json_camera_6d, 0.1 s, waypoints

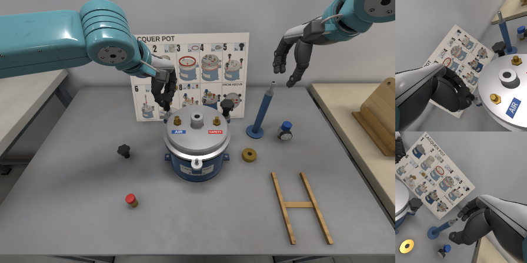R 209 -136 431, 0 64 77, -17 -76 63, 42, tips 15 18 125, 21 75 125, 4 75 125. L -85 -92 481, 0 64 77, -35 72 -60, 28, tips 15 -25 124, 21 -68 125, 4 -69 125. Base. Head 0 50. Camera 1277, 0 -64 -77
{"right": {"position": [0.209, -0.136, 0.431], "rotation": [-0.986, 0.131, -0.104, -0.167, -0.759, 0.629], "gripper": 0.042, "thumb": [0.015, 0.018, 0.125], "index": [0.021, 0.075, 0.125], "middle": [0.004, 0.075, 0.125]}, "left": {"position": [-0.085, -0.092, 0.481], "rotation": [0.939, 0.266, -0.220, -0.345, 0.720, -0.602], "gripper": 0.028, "thumb": [0.015, -0.025, 0.124], "index": [0.021, -0.068, 0.125], "middle": [0.004, -0.069, 0.125]}, "base": [0.000, 0.000, 0.000], "head": [-0.002, 0.874]}

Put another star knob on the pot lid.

{"right": {"position": [0.209, -0.136, 0.431], "rotation": [-0.987, 0.127, -0.101, -0.162, -0.763, 0.626], "gripper": 0.042, "thumb": [0.015, 0.018, 0.125], "index": [0.021, 0.075, 0.125], "middle": [0.004, 0.075, 0.125]}, "left": {"position": [-0.085, -0.088, 0.484], "rotation": [0.938, 0.269, -0.219, -0.347, 0.722, -0.599], "gripper": 0.014, "thumb": [0.016, -0.042, 0.119], "index": [0.020, -0.057, 0.122], "middle": [0.005, -0.064, 0.123]}, "base": [0.000, 0.000, 0.000], "head": [0.002, 0.868]}
